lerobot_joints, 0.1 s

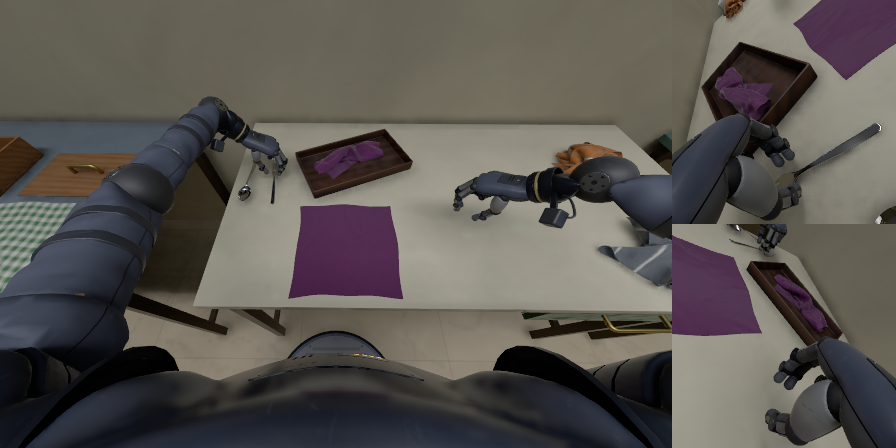R joints 80 89 -92 118 101 -40 -25, 445 -326 953, 6 6 -100, 70 71 9, 30, tips 15 24 124, 24 69 125, 6 69 125, -10 40 66, -21 39 60. L joints 71 22 -65 31 103 -79 -86, 667 209 874, -1 -1 -100, -6 100 -1, 26, tips 15 -26 124, 23 -67 125, 6 -67 125, -10 -40 66, -22 -39 59. Torso joints 703. Base. Head 0 57. Camera 120 0 1401, 54 0 -84, 0 -100 0
{"right_j1.pos": 79.9, "right_j2.pos": 88.8, "right_j3.pos": -92.0, "right_j4.pos": 117.8, "right_j5.pos": 100.6, "right_j6.pos": -39.8, "right_j7.pos": -24.9, "right_grip.pos": 31, "right_thumb_x.pos": 15.0, "right_thumb_y.pos": 24.3, "right_thumb_z.pos": 124.2, "right_index_x.pos": 23.6, "right_index_y.pos": 69.0, "right_index_z.pos": 125.4, "right_middle_x.pos": 6.4, "right_middle_y.pos": 69.2, "right_middle_z.pos": 125.5, "right_ring_x.pos": -9.7, "right_ring_y.pos": 40.5, "right_ring_z.pos": 65.9, "right_little_x.pos": -21.1, "right_little_y.pos": 38.9, "right_little_z.pos": 59.7, "left_j1.pos": 71.1, "left_j2.pos": 21.8, "left_j3.pos": -64.6, "left_j4.pos": 30.6, "left_j5.pos": 103.2, "left_j6.pos": -79.4, "left_j7.pos": -85.8, "left_grip.pos": 27, "left_thumb_x.pos": 14.6, "left_thumb_y.pos": -26.5, "left_thumb_z.pos": 124.0, "left_index_x.pos": 23.5, "left_index_y.pos": -67.1, "left_index_z.pos": 125.3, "left_middle_x.pos": 6.5, "left_middle_y.pos": -67.3, "left_middle_z.pos": 124.9, "left_ring_x.pos": -10.0, "left_ring_y.pos": -40.2, "left_ring_z.pos": 65.8, "left_little_x.pos": -21.6, "left_little_y.pos": -38.6, "left_little_z.pos": 59.2, "t1.pos": 703.0, "forward.pos": 0.0, "left.pos": 0.0, "turn_left.pos": 0.0, "pan.pos": 0.0, "tilt.pos": 57.3}

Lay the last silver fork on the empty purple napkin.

{"right_j1.pos": 79.9, "right_j2.pos": 88.8, "right_j3.pos": -92.0, "right_j4.pos": 117.8, "right_j5.pos": 100.6, "right_j6.pos": -39.8, "right_j7.pos": -24.9, "right_grip.pos": 31, "right_thumb_x.pos": 15.0, "right_thumb_y.pos": 24.7, "right_thumb_z.pos": 124.2, "right_index_x.pos": 23.7, "right_index_y.pos": 68.5, "right_index_z.pos": 125.2, "right_middle_x.pos": 6.4, "right_middle_y.pos": 68.9, "right_middle_z.pos": 125.0, "right_ring_x.pos": -9.8, "right_ring_y.pos": 40.3, "right_ring_z.pos": 66.2, "right_little_x.pos": -20.8, "right_little_y.pos": 38.8, "right_little_z.pos": 59.7, "left_j1.pos": 70.1, "left_j2.pos": 21.6, "left_j3.pos": -64.3, "left_j4.pos": 30.4, "left_j5.pos": 102.9, "left_j6.pos": -78.2, "left_j7.pos": -86.5, "left_grip.pos": 27, "left_thumb_x.pos": 14.6, "left_thumb_y.pos": -27.2, "left_thumb_z.pos": 124.0, "left_index_x.pos": 23.4, "left_index_y.pos": -66.3, "left_index_z.pos": 125.4, "left_middle_x.pos": 6.4, "left_middle_y.pos": -67.7, "left_middle_z.pos": 125.0, "left_ring_x.pos": -10.0, "left_ring_y.pos": -40.2, "left_ring_z.pos": 65.6, "left_little_x.pos": -21.1, "left_little_y.pos": -38.7, "left_little_z.pos": 58.9, "t1.pos": 703.1, "forward.pos": -0.1, "left.pos": 0.0, "turn_left.pos": 0.0, "pan.pos": 0.0, "tilt.pos": 57.3}
